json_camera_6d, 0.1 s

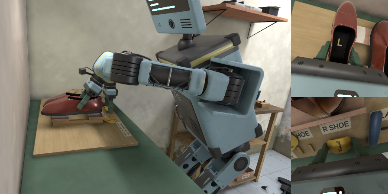R -212 64 1171, -10 96 26, -40 -28 87, 67. L -300 33 927, -60 80 -2, -40 -28 87, 52. Base. Camera 423, 11 -96 -26
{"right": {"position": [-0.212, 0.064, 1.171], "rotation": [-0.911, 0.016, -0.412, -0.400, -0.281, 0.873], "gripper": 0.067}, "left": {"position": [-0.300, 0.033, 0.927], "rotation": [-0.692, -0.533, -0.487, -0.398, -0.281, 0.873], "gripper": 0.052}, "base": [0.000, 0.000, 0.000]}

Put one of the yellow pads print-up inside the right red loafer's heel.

{"right": {"position": [-0.212, 0.064, 1.172], "rotation": [-0.911, 0.015, -0.413, -0.400, -0.280, 0.873], "gripper": 0.067}, "left": {"position": [-0.315, 0.022, 0.965], "rotation": [-0.688, -0.538, -0.487, -0.396, -0.283, 0.873], "gripper": 0.046}, "base": [0.000, 0.000, 0.000]}
